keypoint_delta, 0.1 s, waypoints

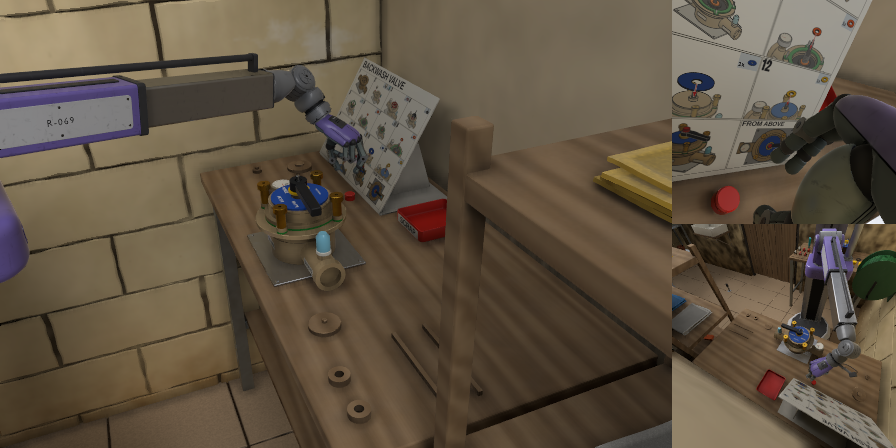R 3 599 1356, 0 100 0, 93 0 -37, 36, tips 15 22 122, 24 73 123, 6 73 122, -9 31 78, -18 32 70. Base. Camera 694, -2 49 87, 100 4 0

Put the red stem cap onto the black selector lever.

R504522510495500503502501497t500500500i500500501m499501500r500500499l500500499 B499500500
